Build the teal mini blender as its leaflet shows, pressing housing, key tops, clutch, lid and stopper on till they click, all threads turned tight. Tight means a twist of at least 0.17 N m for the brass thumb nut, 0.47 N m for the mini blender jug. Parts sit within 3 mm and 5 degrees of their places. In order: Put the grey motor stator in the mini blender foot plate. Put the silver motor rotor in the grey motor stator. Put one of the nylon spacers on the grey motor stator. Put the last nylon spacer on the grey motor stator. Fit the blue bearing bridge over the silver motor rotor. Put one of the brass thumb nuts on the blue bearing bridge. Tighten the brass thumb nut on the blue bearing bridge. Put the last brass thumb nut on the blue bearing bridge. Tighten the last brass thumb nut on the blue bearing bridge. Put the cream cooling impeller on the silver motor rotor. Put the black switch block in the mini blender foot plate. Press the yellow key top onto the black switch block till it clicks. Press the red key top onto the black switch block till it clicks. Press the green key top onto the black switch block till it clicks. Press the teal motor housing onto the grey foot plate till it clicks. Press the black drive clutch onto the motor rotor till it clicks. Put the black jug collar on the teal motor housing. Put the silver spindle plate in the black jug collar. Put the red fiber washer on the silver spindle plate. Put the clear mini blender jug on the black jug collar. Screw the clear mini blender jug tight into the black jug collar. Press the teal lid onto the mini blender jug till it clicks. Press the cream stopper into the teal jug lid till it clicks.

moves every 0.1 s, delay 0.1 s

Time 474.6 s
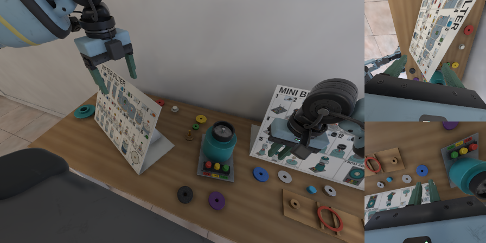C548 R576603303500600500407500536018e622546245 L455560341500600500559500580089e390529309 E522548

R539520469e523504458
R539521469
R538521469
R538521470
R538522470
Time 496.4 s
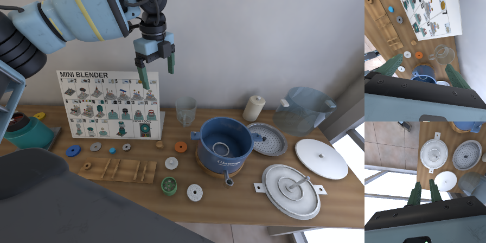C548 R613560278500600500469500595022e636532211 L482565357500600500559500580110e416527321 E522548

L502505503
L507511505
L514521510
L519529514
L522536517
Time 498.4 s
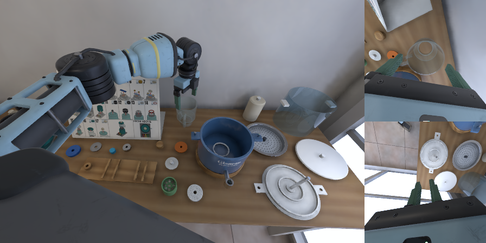C548 R613560278500600500469500595022e636532210 L506606376500600500559500581110e448547325 E522548

L500513500
hold
hold
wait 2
L499500500500500500495
hold
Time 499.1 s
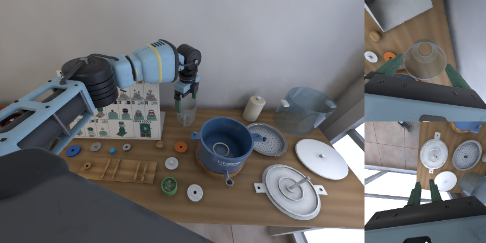C548 R613560278500600500469500595022e637532210 L506609376500600500559500581110e448548325 E522548

L500500500500500500495
hold
L500500500500500500495
hold
L500498500
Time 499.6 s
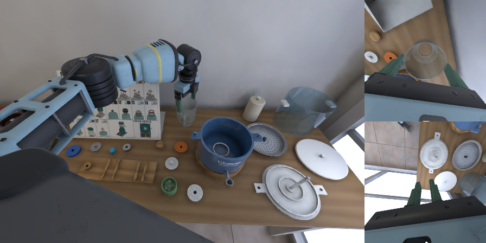C548 R613560278500600500469500595022e637532210 L505609376500600500559500581101e448548325 E522548

L500493500
L501484500
L501472500
L500462499500499500500
L502456496500492500500
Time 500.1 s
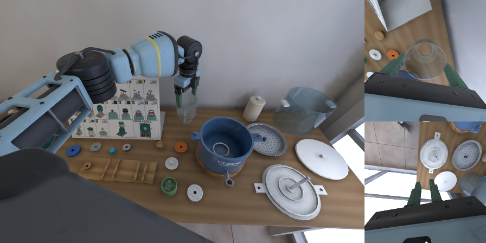C548 R613560278500600500469500595022e637532210 L506598375500600500559500581100e447543325 E522548

L505455491500484501500
L509454485500479501500
L511454480500477500500e499475497
L512456477500476500500e500473496
L513457476500476500500
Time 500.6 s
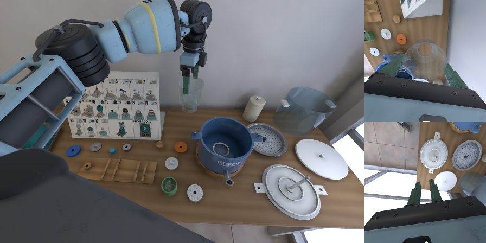C548 R613560278500600500469500595022e637532210 L510574367500600500525500597100e448530324 E522548

L514458475500476500500
L515458475500476500500
L514460475500477500500
L513463476500479500500
L510472481500484500500
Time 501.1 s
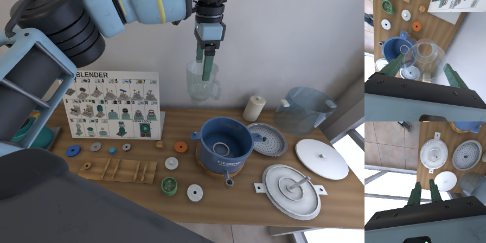C548 R613560278500600500469500595022e637532210 L518552354500600500483500599100e452518320 E522548

L507483489500489500500
L503492495
hold
hold
hold
hold
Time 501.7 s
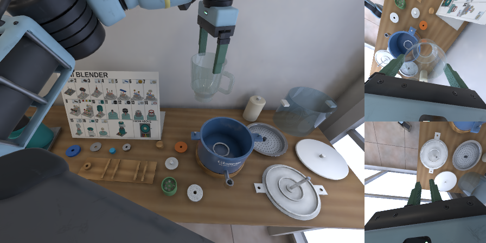C548 R613560278500600500469500595022e637532210 L519548350500600500473500596100e453515319 E522548

hold
B499503500
B499505501
B498507501
B498509501
B498512502
B497514502
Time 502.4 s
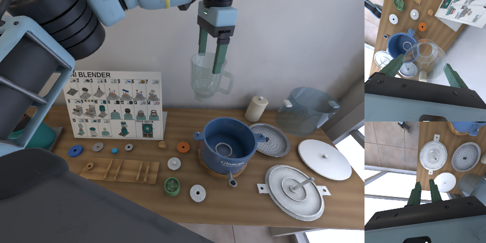C548 R613560278500600500469500595022e636532211 L519548351500600500473500596100e452515319 E522548

B496515502
B496517502
B496519503
B495521503
B495523503
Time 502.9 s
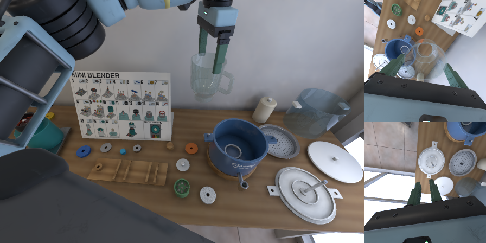C548 R613560278500600500469500595022e635532211 L519548351500600500474500596100e451515319 E522548

B495525504
B494526504
B494527504
B493529504
B493531504
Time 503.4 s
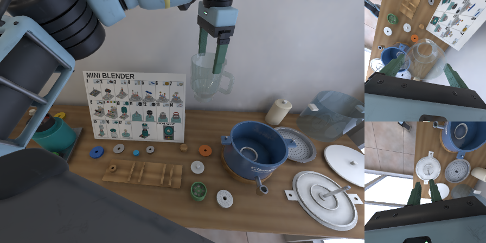C548 R613560278500600500469500595022e635532211 L519548351500600500474500596100e451515319 E522548

B493533505
B493534505
B492534505
B491535505
B491536505
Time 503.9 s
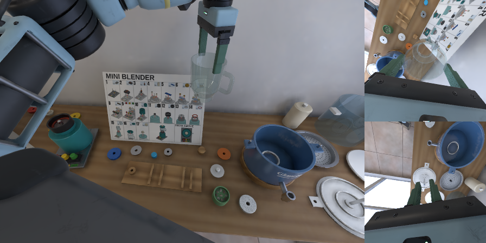C548 R613560278500600500469500595022e634532211 L519548351500600500474500596100e451515319 E522548

B492538505
B492539506
B491539506
B491539506
B491540505
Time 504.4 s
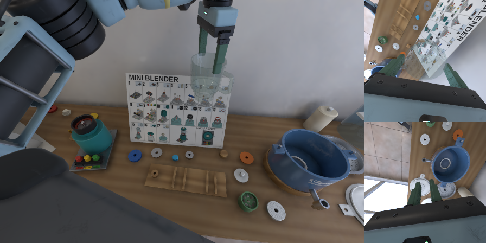C549 R613560278500600500469500595022e634532211 L519548350500600500474500596100e451515319 E522548

B491541506
B490541506
B490541506
B491541506
B491541506
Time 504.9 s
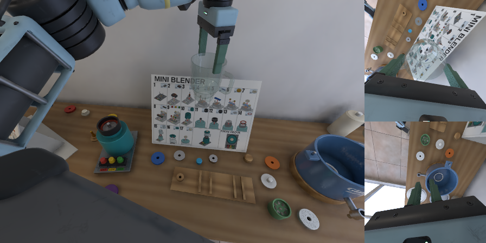C548 R613560278500600500469500595022e634532211 L519548351500600500474500596100e451515320 E522548

B491541506
B491541505
B491540505
B491540506
B491539506
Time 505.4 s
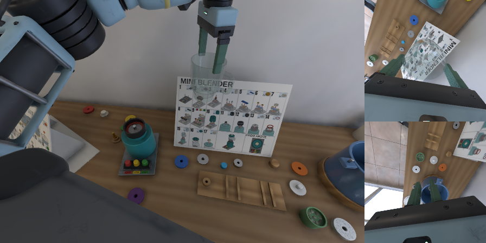C548 R613560278500600500469500595022e634532211 L519548351500600500474500596100e451515320 E522548

B491538506
B491538505
B491537505
B492536505
B492535505
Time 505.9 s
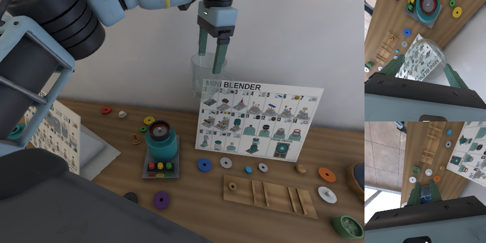C548 R613560278500600500469500595022e635532211 L519548351500600500474500596100e451515319 E522548

B492534505
B493532505
B493531505
B493530504
B494528504
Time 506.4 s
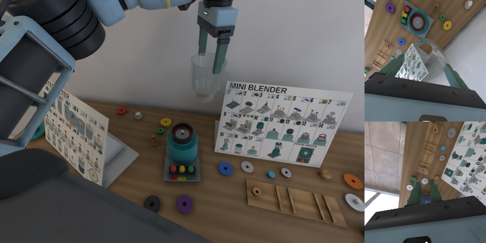C548 R613560278500600500469500595022e635532211 L519548351500600500474500596100e451515319 E522548

B494526504
B494525503
B495523503
B496522503
B496520503
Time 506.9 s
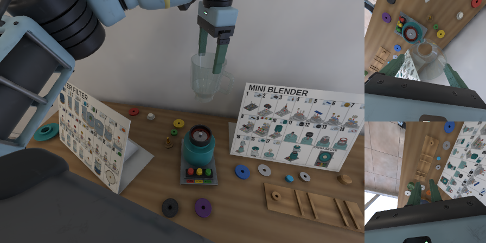C548 R613560278500600500469500595022e637532210 L519548351500600500474500596100e453515319 E522548

B496518503
B496515502
L501499499 B497513502
B497512502
B498510501
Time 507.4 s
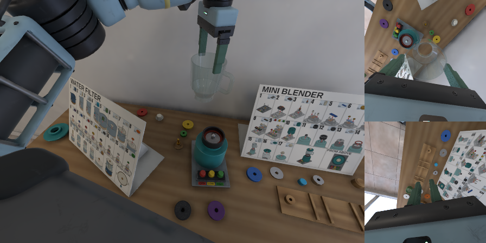C548 R613560278500600500469500595022e636532211 L520548350500600500474500596100e452515319 E522548

B498508501
B499505501
B499503501
hold
hold
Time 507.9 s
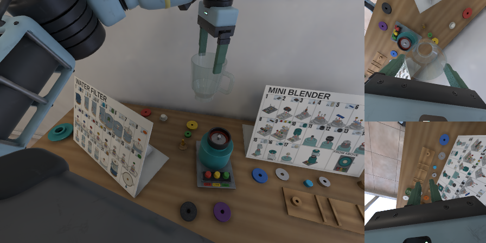C548 R613560278500600500469500595022e636532210 L520548350500600500474500596100e453515319 E522548

hold
R494505503499502504540 L503502494500495500500
R486511507497504509540 L507506488500488500500
R474519514495507516540 L512512478500479500500
R465525519495509522540 L516517470500471500500
